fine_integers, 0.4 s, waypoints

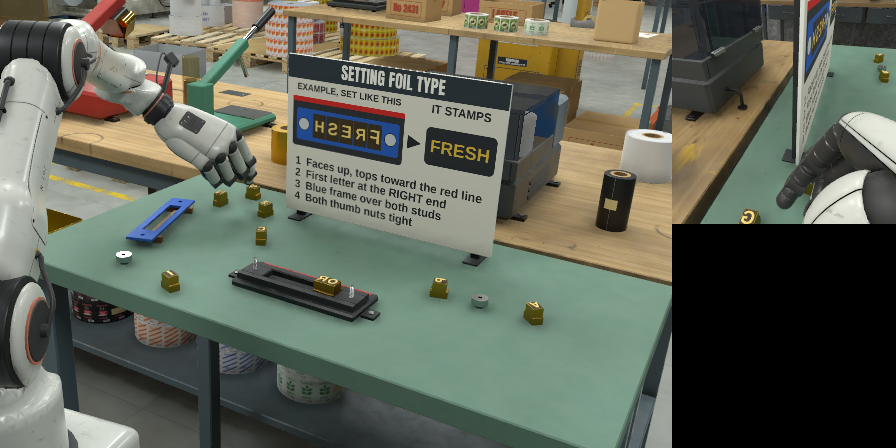R 816 84 62, 56 -9 -82, -17 -99 0, 22, tips 21 36 177, 21 97 178, 9 61 105, -14 57 94, -30 55 85. Base. Camera -505 -596 553, 88 31 -37, 35 -94 4
81583,8414,6154,29453,-2457,9133,2231,2120,3576,17670,2136,9732,17816,899,6143,10523,-1398,5699,9378,-3004,5511,8454,0,0,0

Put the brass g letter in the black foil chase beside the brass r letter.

83047,7480,5233,29507,-2209,9132,2209,2082,3521,17670,2117,9719,17802,880,6197,10505,-1407,5718,9317,-3045,5564,8442,-8,-10,-1
